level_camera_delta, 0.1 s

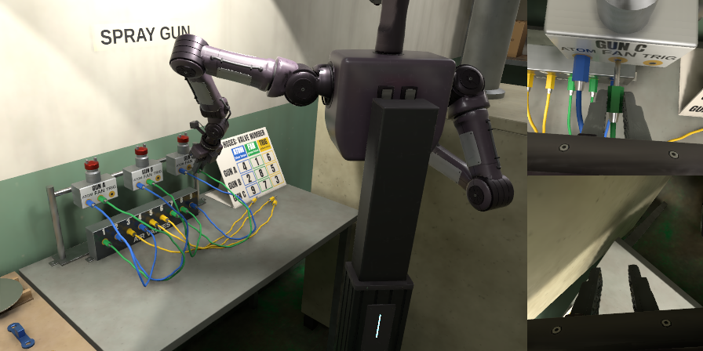R 484 631 1497, -9 89 44, -5 44 -90, 28. L -220 618 1477, -38 87 33, 65 0 76, 16. Base. Camera 846, 1 40 92, 100 -3 0

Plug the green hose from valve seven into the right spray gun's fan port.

R500500500 L494500505500500500484 B500500500
